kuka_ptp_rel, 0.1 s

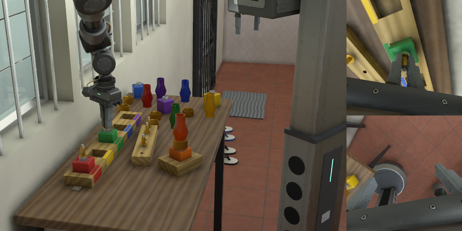R joints 91 46 -111 96 -70 -1 139, 515 -367 1057, 0 0 -100, 0 -100 0, 110. L joints 65 64 -112 97 -46 -16 33, 365 478 893, 0 0 -100, 100 7 0, 11. Torso joints 945. Base. Camera -908 1288 1511, 70 -61 -37, -65 -76 -1

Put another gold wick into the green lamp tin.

R: PTP_REL {A1 0.01, A2 0.04, A3 0.00, A4 0.05, A5 0.00, A6 -0.02, A7 0.02}
L: PTP_REL {A1 -0.01, A2 0.09, A3 0.01, A4 0.16, A5 0.08, A6 -0.23, A7 0.06}
L: GRIP(25.7)
